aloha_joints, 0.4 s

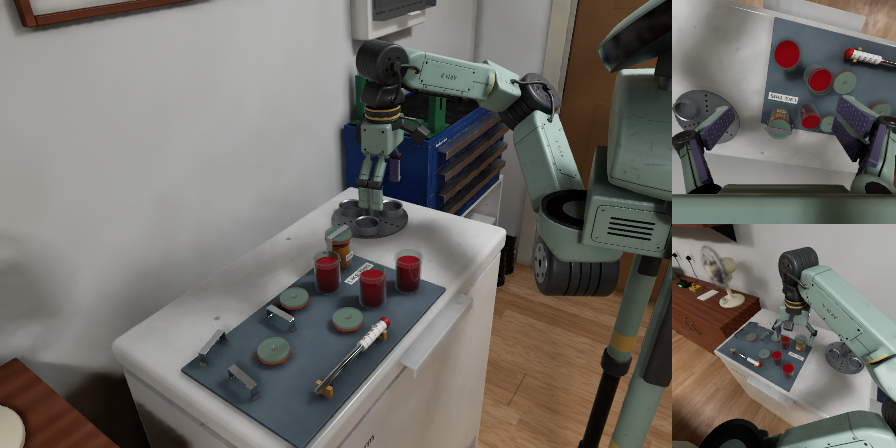R joints 70 117 -56 111 -51 108 -125, 576 -27 215, 0 0 -100, 1 100 0, 114. Torso joints 582. Base. Camera 256 806 659, 40 -77 -50, -90 -43 -6
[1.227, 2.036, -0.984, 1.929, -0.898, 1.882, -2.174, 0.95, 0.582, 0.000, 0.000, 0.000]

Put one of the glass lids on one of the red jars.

[0.991, 2.044, -1.105, 1.908, -0.953, 1.802, -1.891, 0.58, 0.583, 0.000, 0.000, 0.000]
